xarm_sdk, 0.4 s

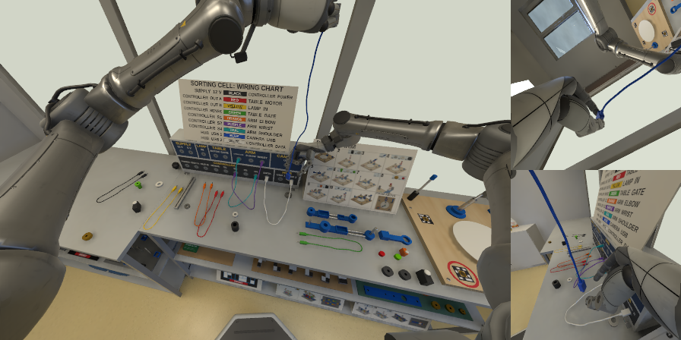R 625 -176 1021, -47 44 -77, 68 73 0, 21, tips 14 25 134, 16 77 135, 7 47 80, -11 43 71. L 621 -174 1478, 74 -67 -6, 68 74 0, 2, tips 16 -38 134, 17 -65 137, 7 -49 67, -11 -46 60. Base. Camera 139 -5 1499, 72 -2 -70, -3 -100 0
right.set_servo_cartesian([625.0, -175.7, 1021.5, 179.6, -40.0, 137.5])
right.set_gripper_position(171)
right.move_thumb(14.3, 24.8, 134.2)
right.move_index(16.2, 76.9, 135.5)
right.move_middle(7.2, 46.8, 80.0)
right.move_ring(-11.0, 43.2, 71.2)
left.set_servo_cartesian([621.1, -174.5, 1478.0, -175.6, 86.5, 141.9])
left.set_gripper_position(19)
left.move_thumb(16.5, -38.1, 134.3)
left.move_index(16.7, -64.5, 136.5)
left.move_middle(7.1, -48.7, 67.2)
left.move_ring(-10.7, -46.5, 59.7)
base.move(0.0, 0.0, 0.0)

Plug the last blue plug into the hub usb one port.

right.set_servo_cartesian([615.5, -161.4, 1016.8, 179.7, -40.1, 138.3])
right.set_gripper_position(170)
right.move_thumb(13.8, 24.7, 134.1)
right.move_index(15.7, 76.4, 135.4)
right.move_middle(7.1, 46.8, 80.0)
right.move_ring(-11.1, 44.0, 70.4)
left.set_gripper_position(0)
left.move_thumb(19.4, -55.6, 128.5)
left.move_index(20.1, -45.9, 130.3)
left.move_ring(-10.7, -46.1, 60.2)
base.move(0.1, 0.0, 0.0)
